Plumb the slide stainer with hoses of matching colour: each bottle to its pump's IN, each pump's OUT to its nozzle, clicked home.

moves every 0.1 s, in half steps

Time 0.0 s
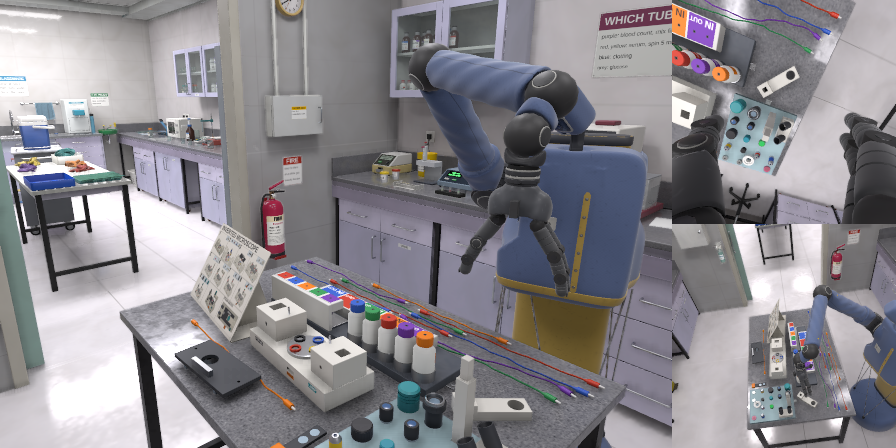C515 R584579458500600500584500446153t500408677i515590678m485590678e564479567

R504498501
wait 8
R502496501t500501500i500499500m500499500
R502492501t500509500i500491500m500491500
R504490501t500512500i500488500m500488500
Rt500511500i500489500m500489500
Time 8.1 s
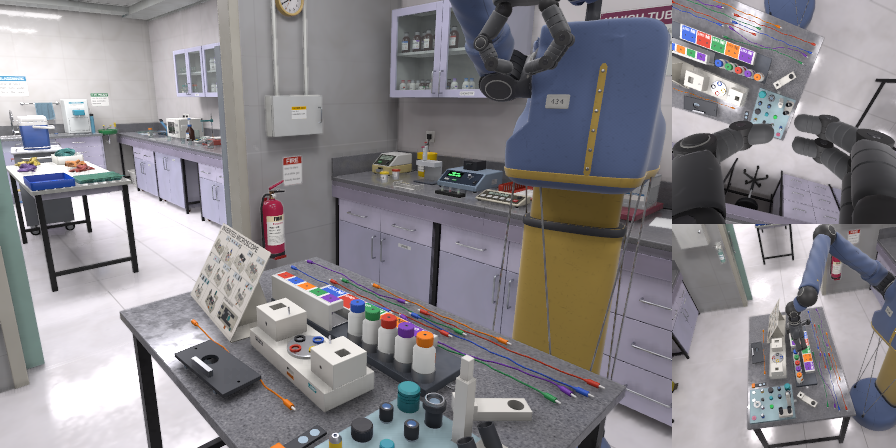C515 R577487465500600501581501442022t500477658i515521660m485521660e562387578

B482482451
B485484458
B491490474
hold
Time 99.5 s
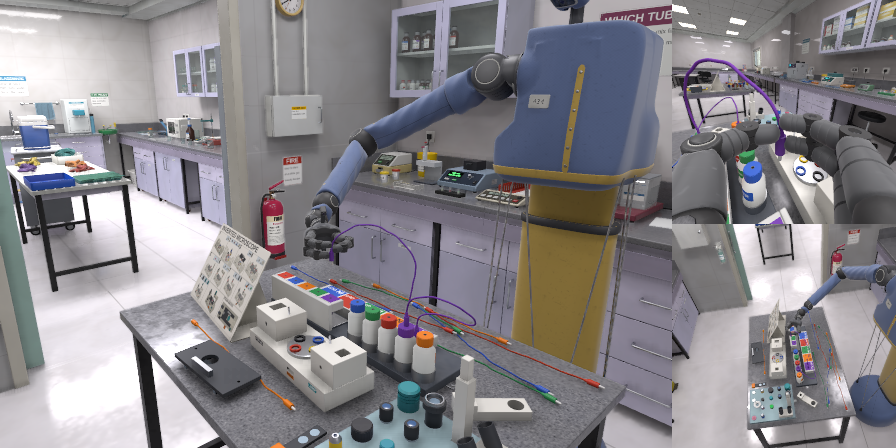C515 R495602555514505401401502486001t500484658i515504659m485511662e532545730

R496562538498548499500
R497564537498548499500
R499562533500548500500
R503558529500546500500
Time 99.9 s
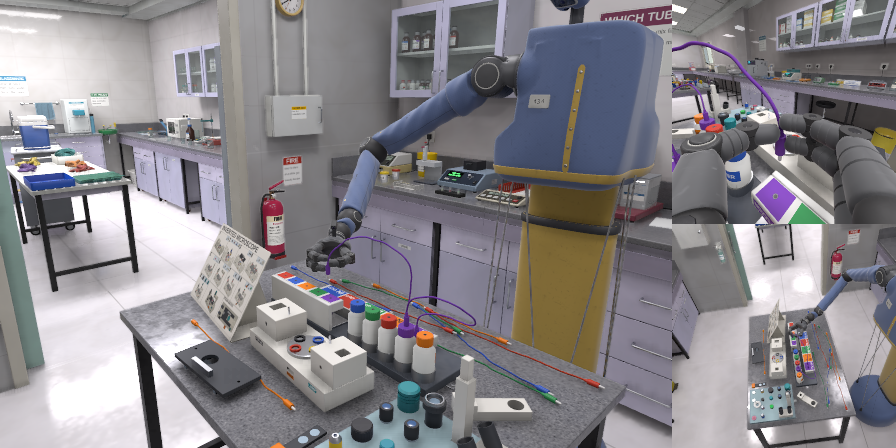C515 R492615563480505402402503520001t500484658i515504659m485511662e544555737

R504554522500540500500e554564501
R506546514500530500500e542556493
R505532507500520500500
R504522502500512500500i500496498m500491495
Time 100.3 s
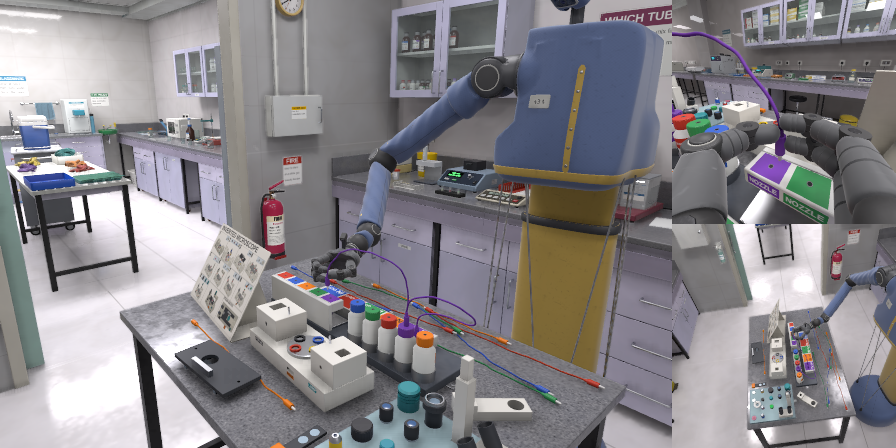C515 R492625567459505409409503541001t500484658i515504659m485511662e553565737

R503512499t500504498i500498499m500493496
Rt500504499m500493497
hold
Ri500498499
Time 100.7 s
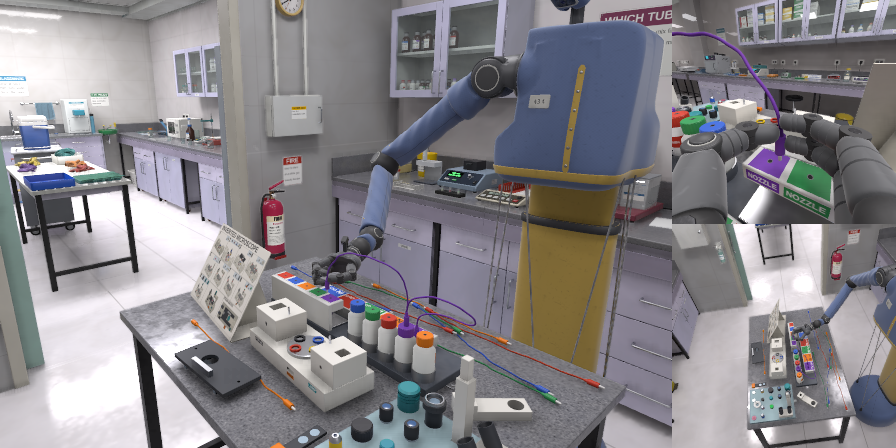C515 R492627567457505410410503543002t500483659i515504660m485511662e554567736

Rm500493496
hold
hold
hold
hold
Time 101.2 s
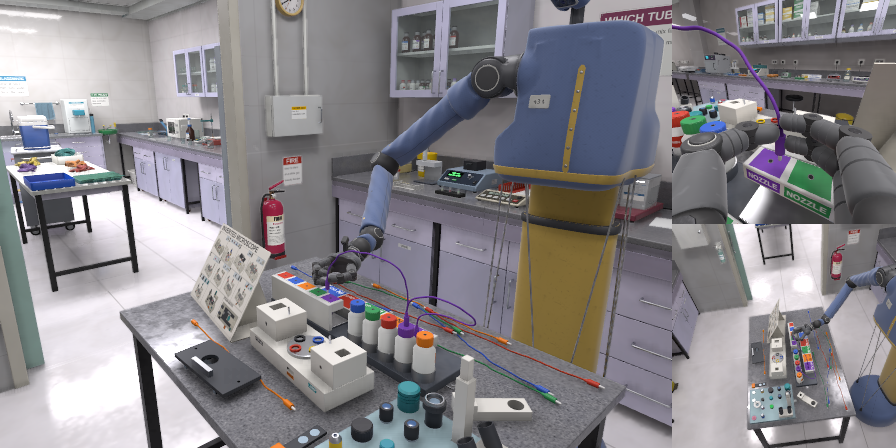C515 R492627567457505410410503543002t500483659i515504660m485511662e554567736

R510500494
R517504489
R516506486498502499500
R510504489
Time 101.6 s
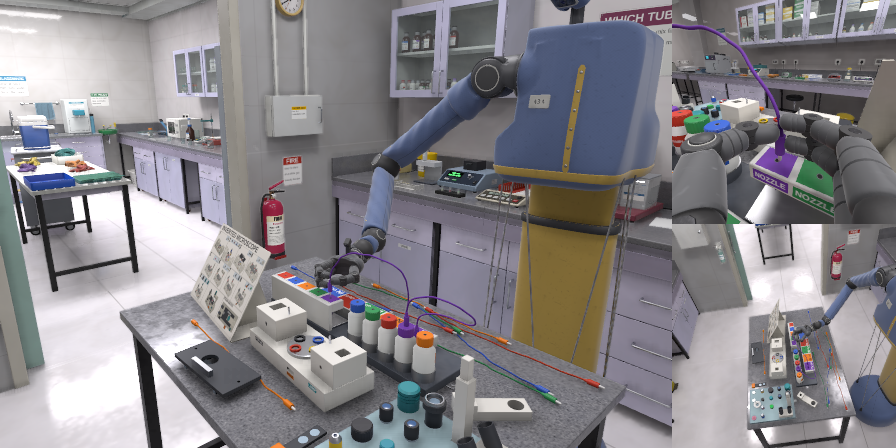C515 R494628565457505410410504543002t500483659i515504660m485511662e555570735

R505504494
R503502495
R502502496
R502500496
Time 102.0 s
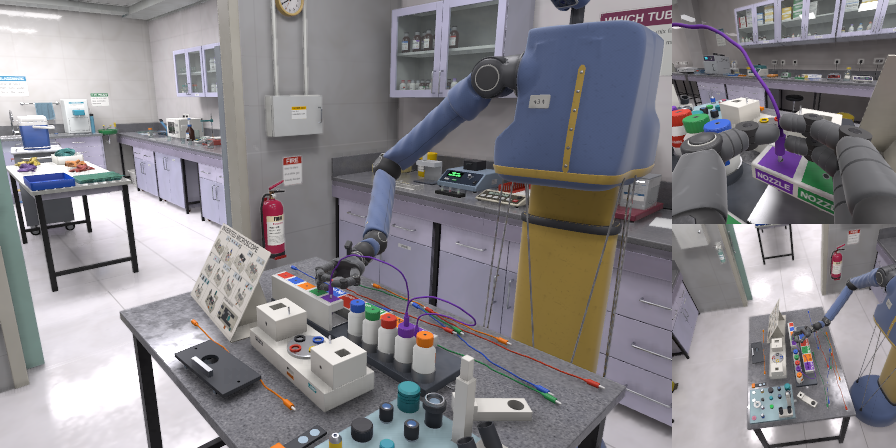C515 R494630563456504410410504544002t500483659i515504660m485511662e556572734

R502500496
R500500496
hold
R501502498
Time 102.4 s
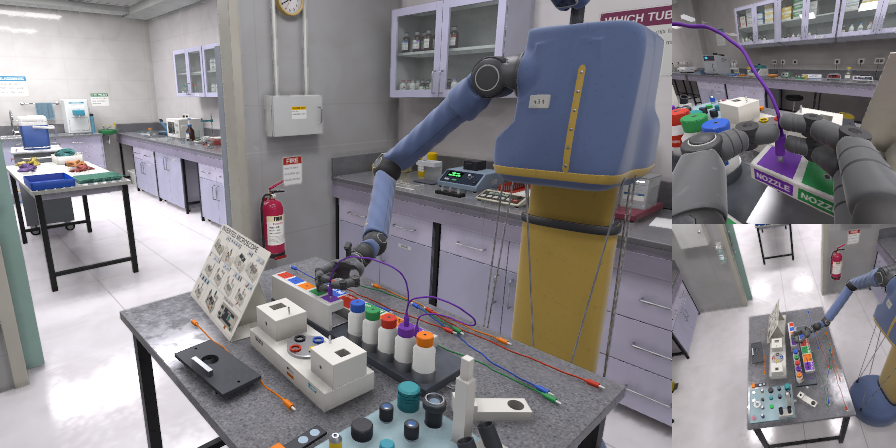C515 R494630563456504410410504544002t500483659i515504660m485511662e556572733

Rt500505498i500497498m500492496
Rt500506497
Ri500496497m500491495
Rt500508496i500495497
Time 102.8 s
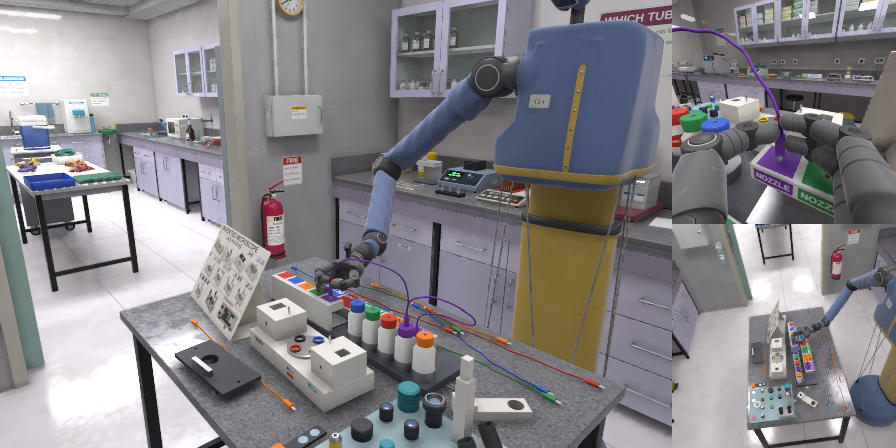C515 R494631563457505410410504544002t500483659i515504660m485511662e556573733

Rm500490495
Ri500495497
Rt500508496
hold
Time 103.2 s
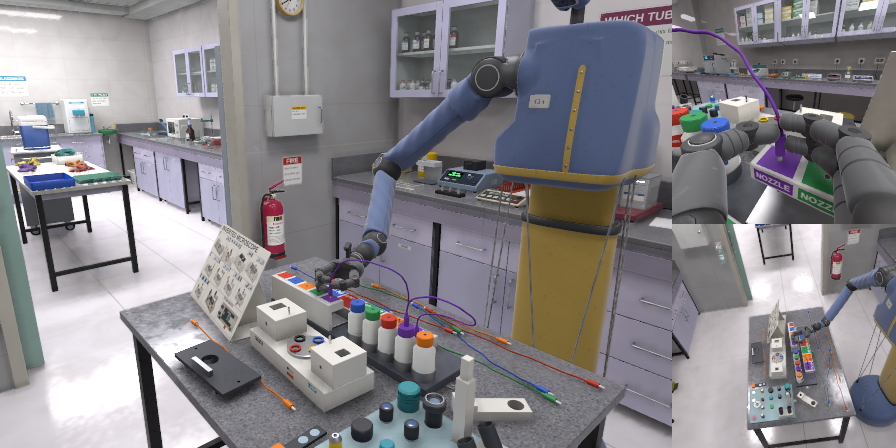C515 R494631563457505410410504544002t500484659i515504660m485511662e556573733

hold
hold
R504502502t500510495i500494496m500488494
R504504505t500513493i500491494m500485492
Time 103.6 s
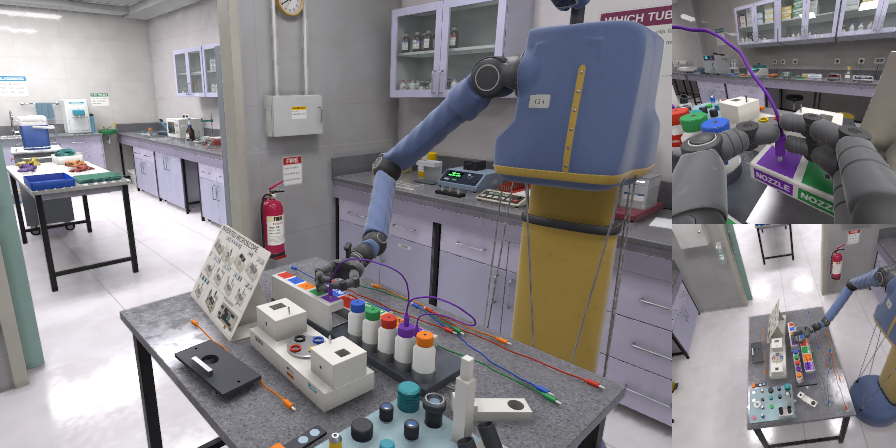C515 R494631563457505410410504544001t500484659i515504660m485511662e556573733

R503508506t500514492
R504510505i500491494m500485491
hold
R504504502
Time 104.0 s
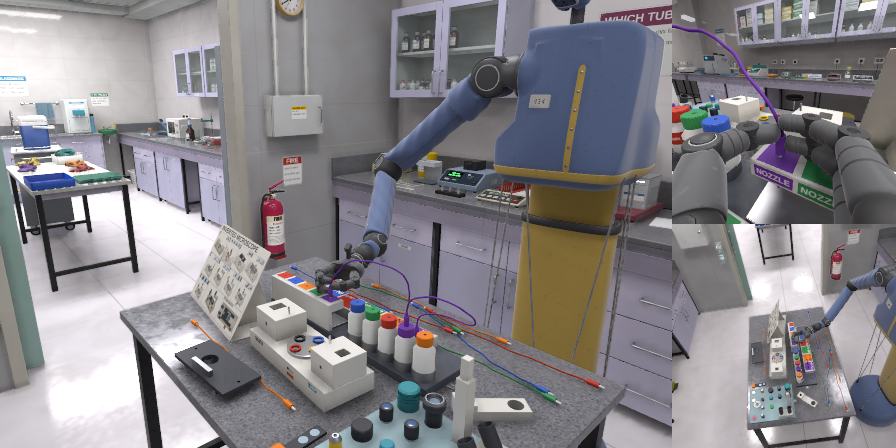C515 R494632563457504410410504544000t500484659i515502659m485511662e557573733

hold
hold
hold
R504510502
R504518502
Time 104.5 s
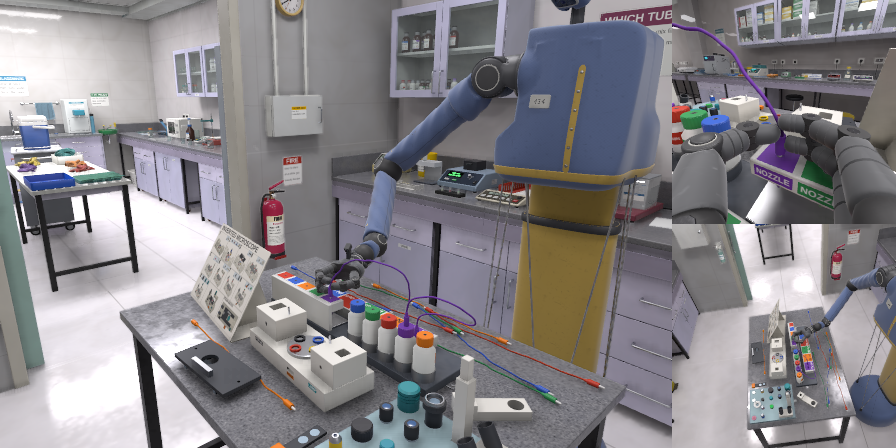C515 R494632563456504410410504544000t500484659i515502659m485511662e557573733

R504524502
R504528502502500501500
R504520502
hold
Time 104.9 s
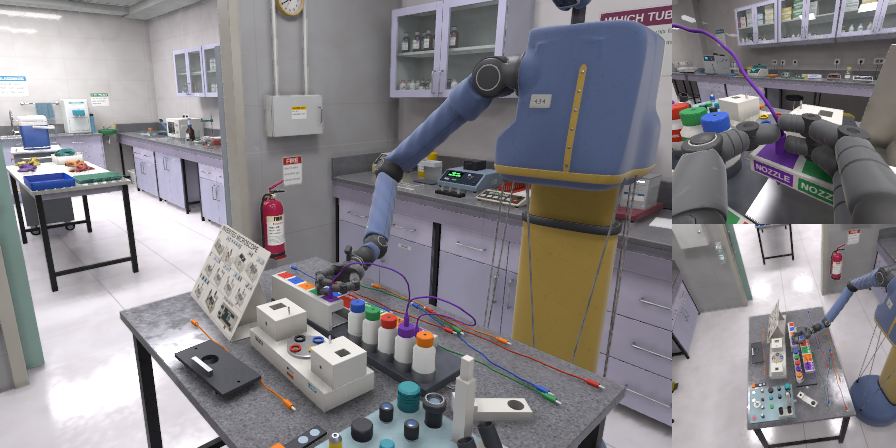C515 R494633563456504410410504544000t500484658i515502659m485511662e558574732

R503520504
R504518505e498500499
R503508504
R503498504
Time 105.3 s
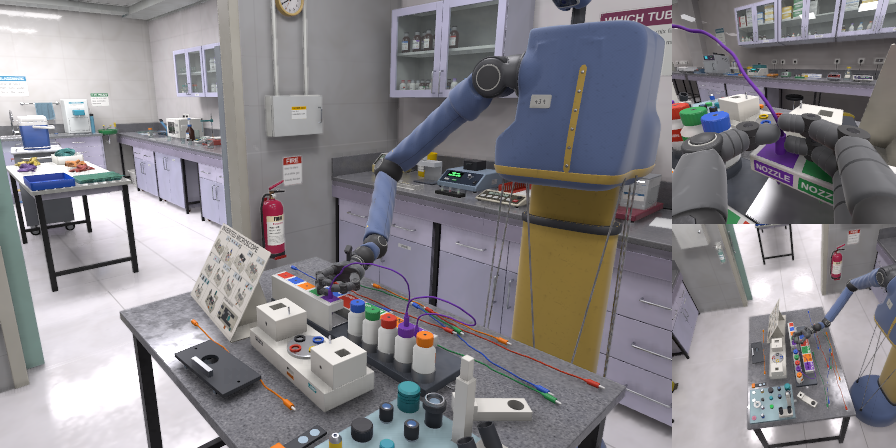C515 R494633563456504410410504544000t500484659i515502659m485511662e557574732

R504496502
hold
hold
hold
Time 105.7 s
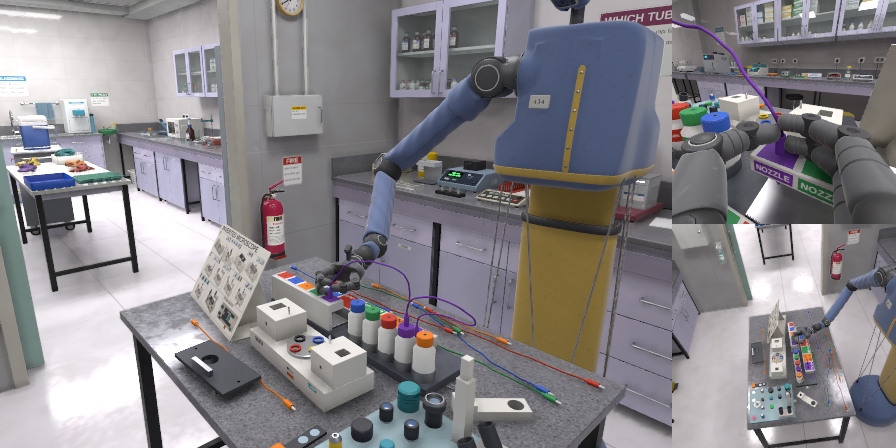C515 R494633563456505410410504544000t500484659i515502659m485511662e557573733

R502498501t500514492
R503498499t500510494i500497497m500490493
R503496499t500503498i500507500m500499497
Rt500498500i500514501m500506498
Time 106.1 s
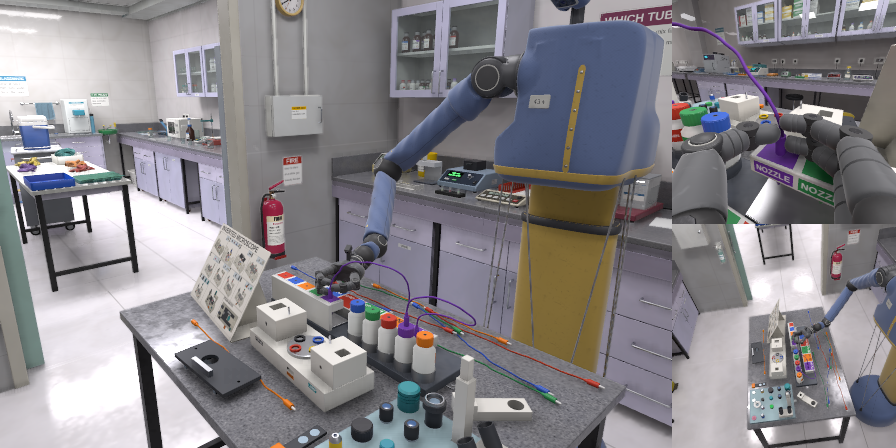C515 R494633563456505410410504544003t500484658i515506659m485512662e557573732

Rt500497500i500515501m500506498
R502494501t500496500i500512501m500506498
R504494505i500505500m500503499
R507494508i500501500m500501500
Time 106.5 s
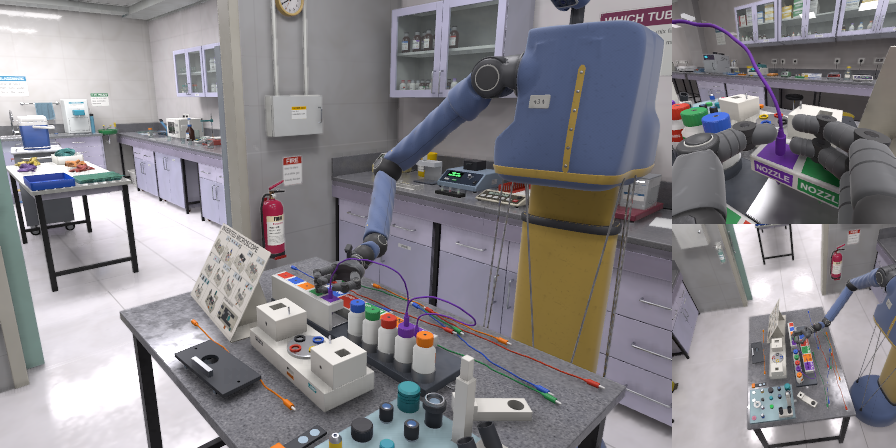C515 R494633564456505410410504544016t500480658i515518660m485518659e557573733

R511490514t500500501
R512486520500498500500t500496500i500504500m500504500
R516482526502492501500t500494500i500506500m500507500
R520480526505484498500i500506500
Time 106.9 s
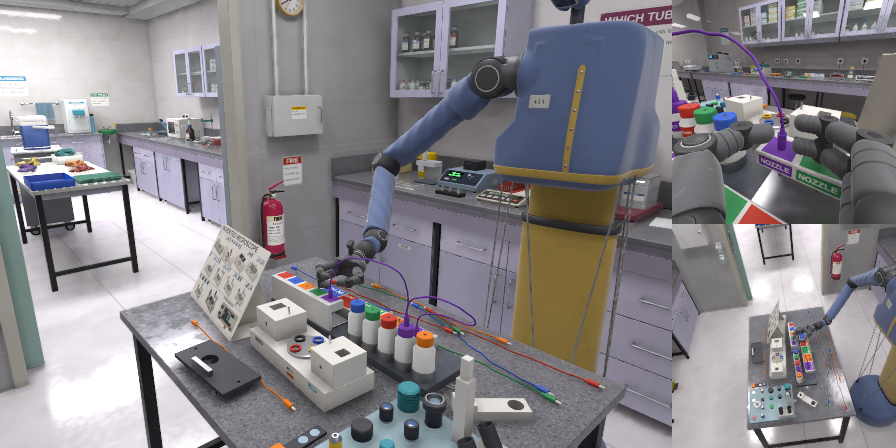C515 R497630569460506409408503540024t500476658i515522660m485522660e556569737

R526478527516476495500
R536480526524472492500
R539486525529468492500
R540496523532466494500
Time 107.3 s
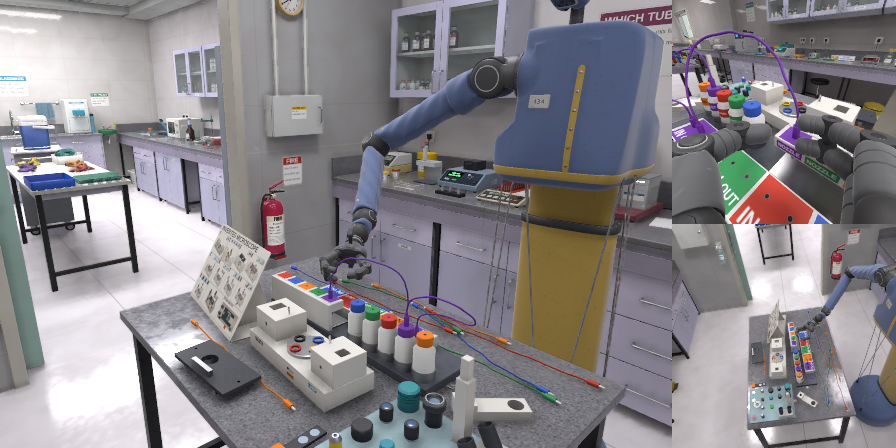C515 R505628574480524405402502521028t500474658i515524660m485525660e545549744

R539502525534466495500
R542508528536466496500
R542514533537466499500
R542518540538466500500
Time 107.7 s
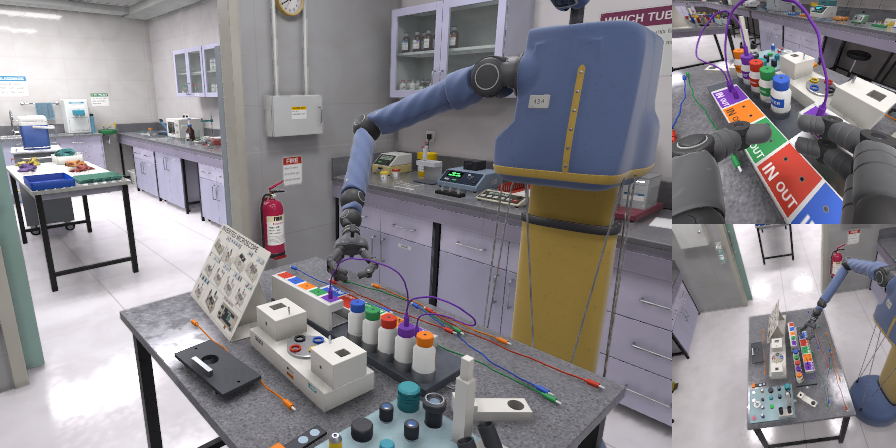C515 R514632581502548412400501498028t500474658i515524660m485525660e536531746

R541522546539468502500
R539526552540468505500
R539528556539468507500
R538526561538470509500
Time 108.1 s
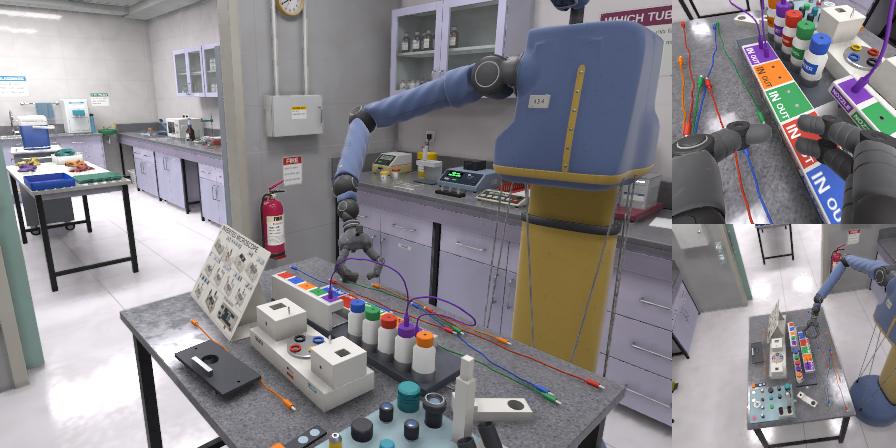C515 R522638593517570431403500477028t500474658i515524660m485525660e531522744

R537528569539470511500
R535526572538470513500
R535526577537470515500
R534526578537470515500e488496485
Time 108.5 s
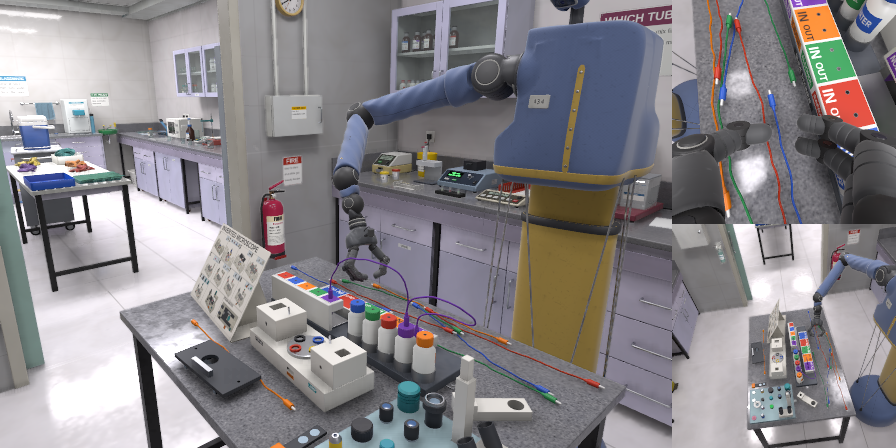C515 R529645610520587456410499457028t500474658i515524660m485525660e529519743

R532524582536470517500
R532520582535468520500
R531520584534468522500
R529518583533470524500
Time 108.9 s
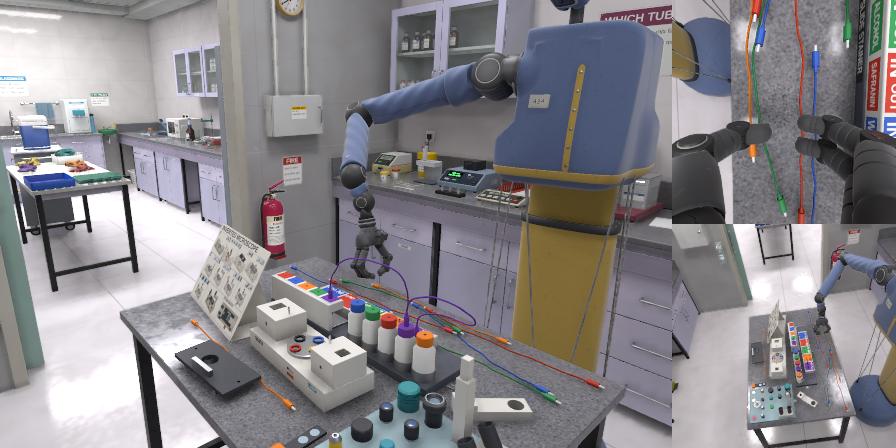C515 R534650629513597482422499438028t500474658i515524660m485525660e528518741

R527516575530476525500
R523516564526484523500
R520518549519492515500
R514518534512496508500
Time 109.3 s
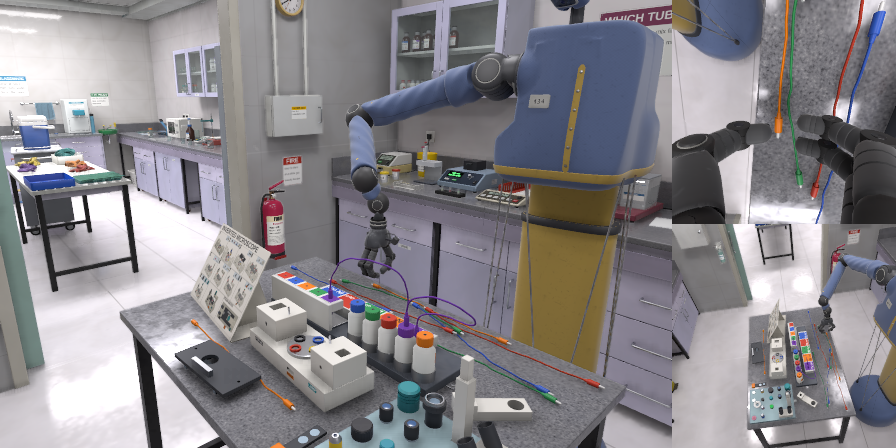C515 R538654642501600498428500430028t500474658i515524660m485525660e528520740

R509516518
R505512507
hold
R503500499
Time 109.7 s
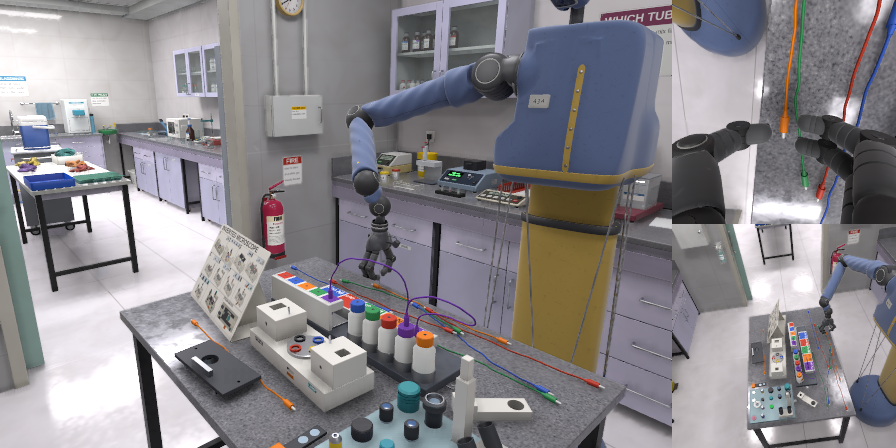C515 R539657644500600500429500430028t500474658i515524660m485525660e528521740

R503498499
hold
R503498499t500503500i500497500m500496500
R505506496502502501500t500505499i500497499m500498499
R508516493t500503500i500497500m500497500
R509524491499502502500t500504499i500498499m500498499
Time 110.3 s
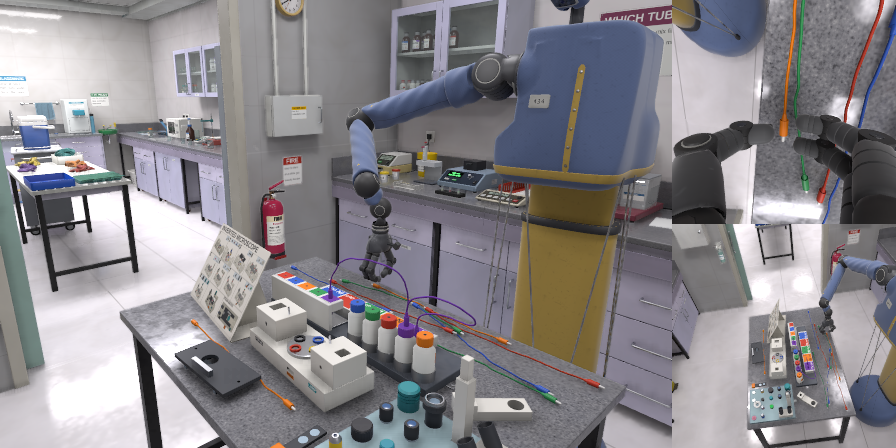C515 R539659643500600500428500430022t500478658i515522659m485522659e529524739

R505528494499504502500t500507497i500494498m500494498
R505530496t500500499i500499500m500499500
R504530497t500503499i500496499m500496499
R502524501t500495503i500502502m500502502
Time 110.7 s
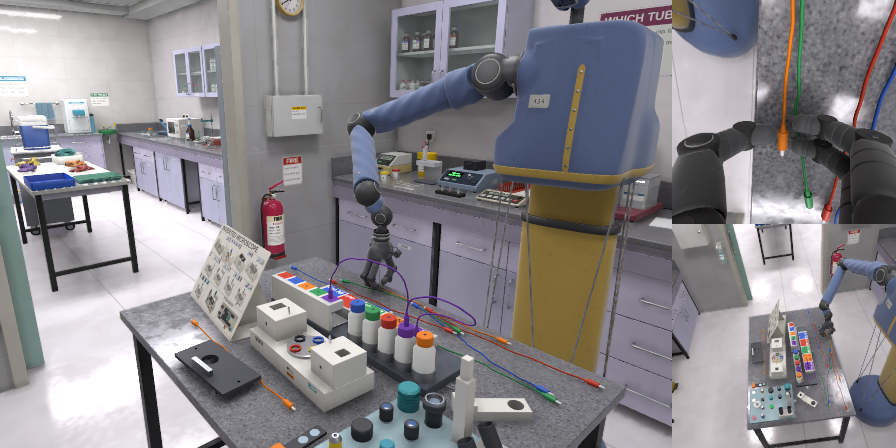C515 R540666642500600500427500432016t500481656i515519659m485519659e530529738

R502516501t500497502
R503508499
Ri500504502m500503502
Ri500505503m500504503
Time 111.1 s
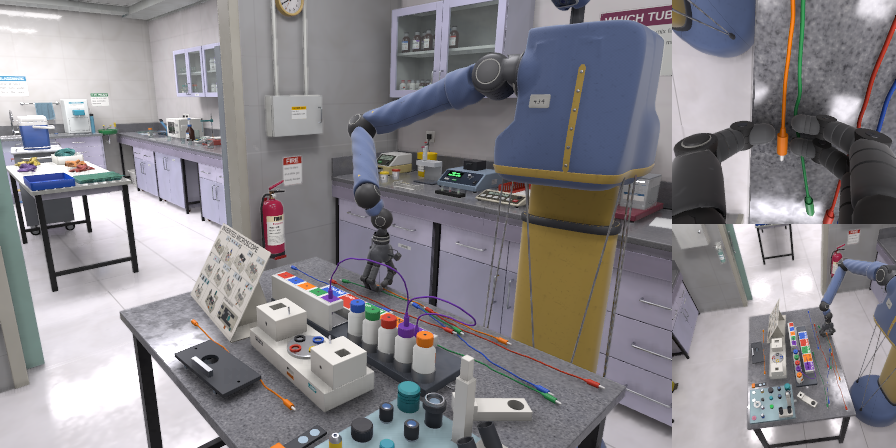C515 R540668642499600499427499432018t500478658i515518658m485518658e530530738

hold
Ri500506504m500505503
hold
R503502499t500505500i500500504m500500503
Rt500506500i500498503m500498502
R503502499i500497502m500497502
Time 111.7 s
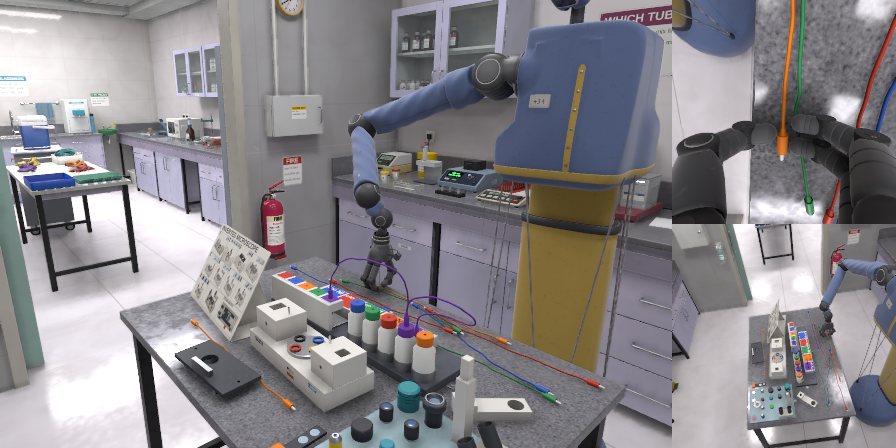C515 R539667641499600499427499432014t500481658i515517659m485517659e530530738

Rt500504500i500497501m500496501
Rt500503500i500496501m500496501
Rt500503500m500496501
Rt500499500i500496501m500501501
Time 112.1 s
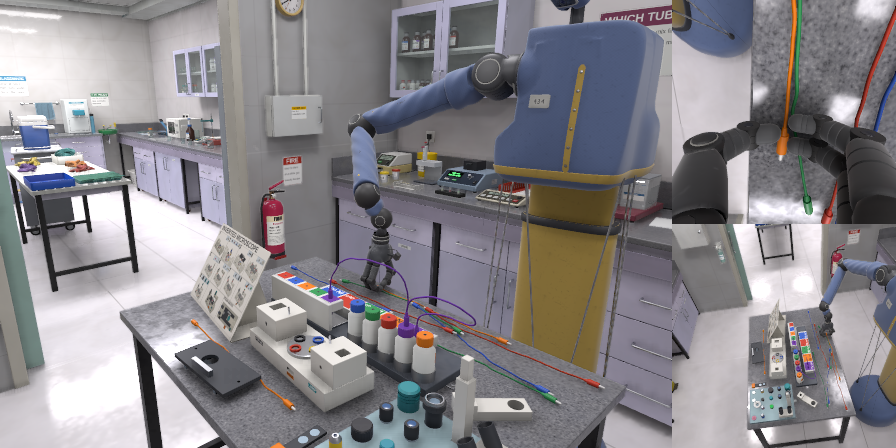C515 R539667641499600499427499432007t500485659i515514659m485514659e530530738

Rt500501499i500500501m500499500
Rt500503498i500499500m500498499
R505500503
R505496503
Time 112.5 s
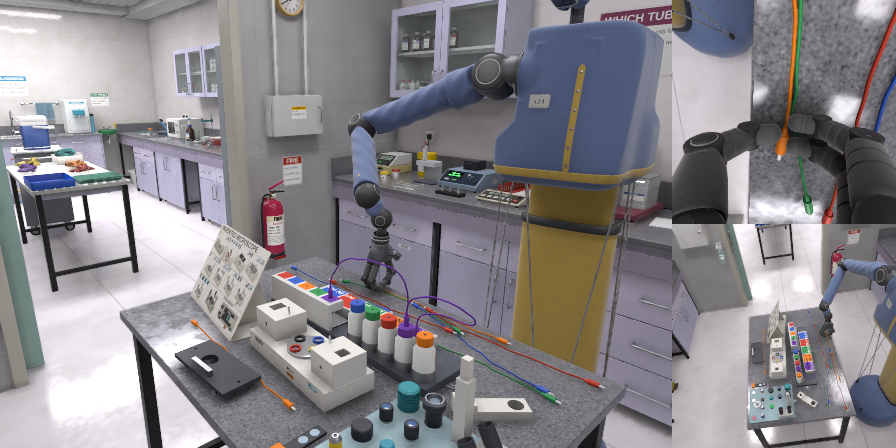C515 R539667641499600499427499432006t500486658i515513659m485514659e530530738

R505488503
R504480502
R503474499
R503474499i500499499m500497499
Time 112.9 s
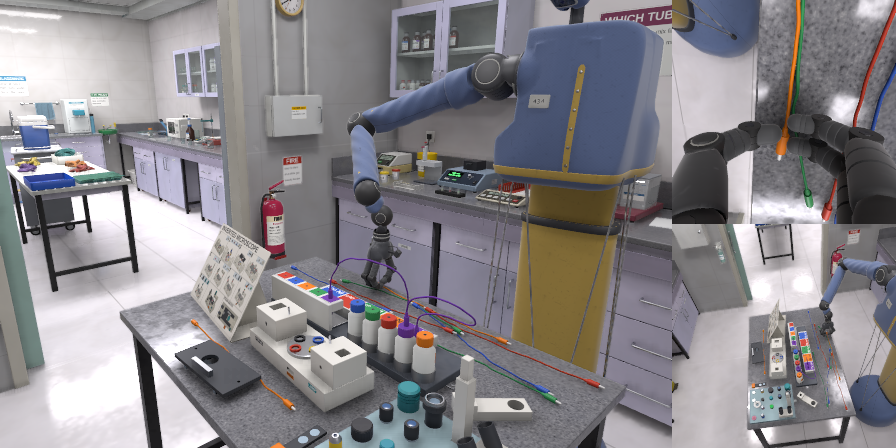C515 R540664642500600500427499432005t500486658i515513659m485514660e529528738

R501478498t500503499i500498499
R503484499m500496499
Rt500504498i500498499
Rt500504498i500497499m500495498
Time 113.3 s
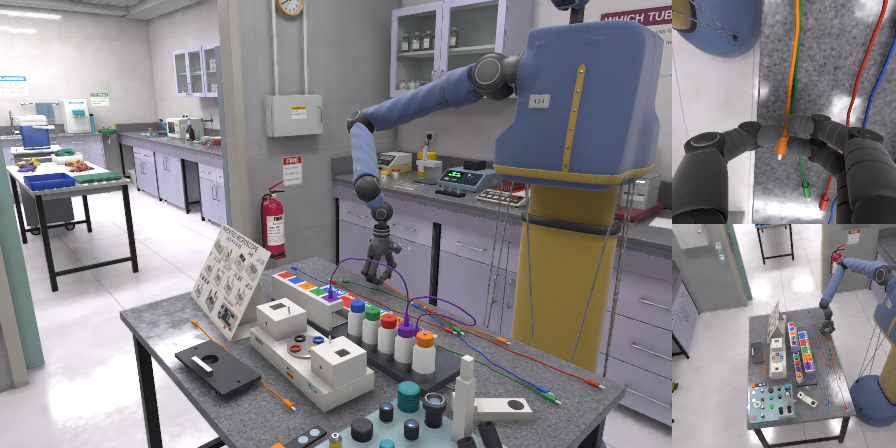C515 R540661642499600500427499432005t500486658i515512659m485514660e529526739

Rt500505498
Rt500505497i500496499m500494498
Rt500506496m500494497
R503496499t500507496i500496498m500493497
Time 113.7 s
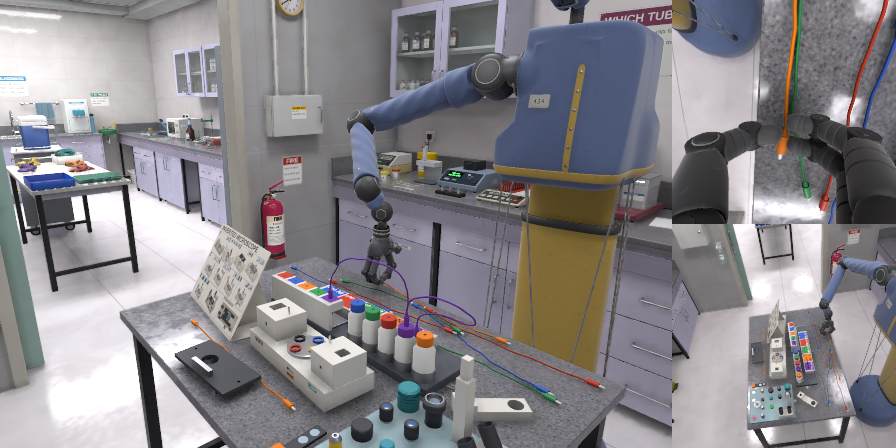C515 R540661642500600500427500432004t500487658i515511659m485514660e529526739

R500486496500502500500i500496498
R499476488498506499500
R496472473491512491500
R494472454481518484500
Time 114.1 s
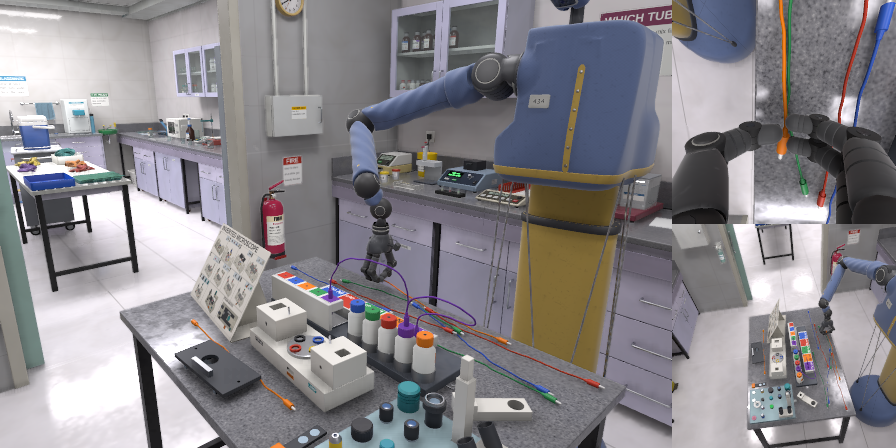C515 R539657639502600497424500435003t500487658i515511659m485514660e529525739

R491472435472524481500
R491472421467528481500
R495472414464528482500
R498474409462528482500
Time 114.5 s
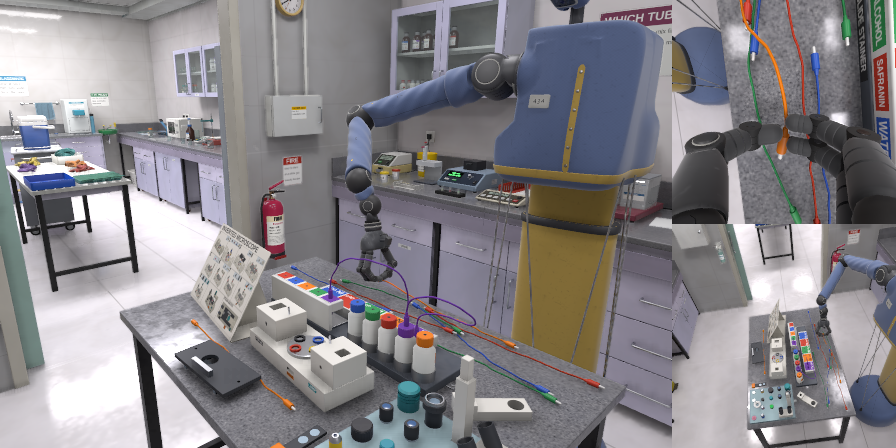C515 R538652622513596474413499451003t500487658i515511659m485514660e529521741

R501472408461526484500
R503470407460526486500e506496510
R505470408458526490500
R507470409459526492500
